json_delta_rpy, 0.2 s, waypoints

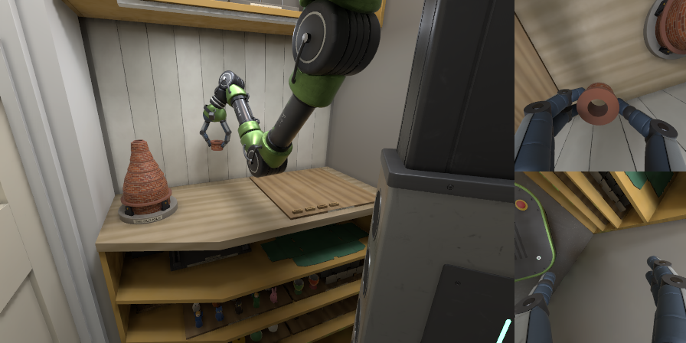R 310 -107 738, 45 8 -89, 89 -4 45, 126, tips 0 -75 146, 12 74 147, -12 74 147. L 374 680 1041, 0 0 -100, -32 95 0, 37, tips 0 26 144, 12 -28 146, -12 -28 146. Base. Camera -437 160 1239, 87 37 -32, 39 -92 0

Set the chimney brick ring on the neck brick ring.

{"right": {"position": {"x": 0.0, "y": -0.1, "z": 0.0}, "index": {"index_x": 0.0, "index_y": -0.1, "index_z": 0.0}, "middle": {"middle_x": 0.0, "middle_y": -0.1, "middle_z": 0.0}}, "left": {"position": {"x": -51.4, "y": 36.1, "z": 26.8}, "rotation": {"roll": 0.2, "pitch": 0.2, "yaw": 0.1}, "grip": 0.18, "thumb": {"thumb_x": 0.0, "thumb_y": -22.3, "thumb_z": -8.5}, "index": {"index_x": 0.0, "index_y": 21.0, "index_z": -6.0}, "middle": {"middle_x": 0.0, "middle_y": 21.0, "middle_z": -6.0}}}
